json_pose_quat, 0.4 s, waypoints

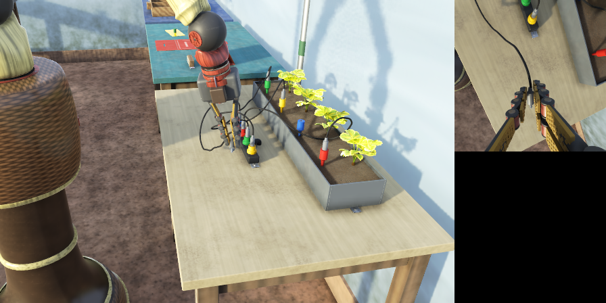R 465 -503 186, 24 -1 -97, 76 -61 20, 12. Base. Camera -43 -1260 670, 47 72 -50, 84 -54 2
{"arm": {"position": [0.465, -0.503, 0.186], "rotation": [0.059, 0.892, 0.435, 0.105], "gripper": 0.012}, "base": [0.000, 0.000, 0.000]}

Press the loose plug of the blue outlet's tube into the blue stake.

{"arm": {"position": [0.547, -0.482, 0.228], "rotation": [0.063, 0.897, 0.324, 0.294], "gripper": 0.000}, "base": [0.000, 0.000, -0.001]}
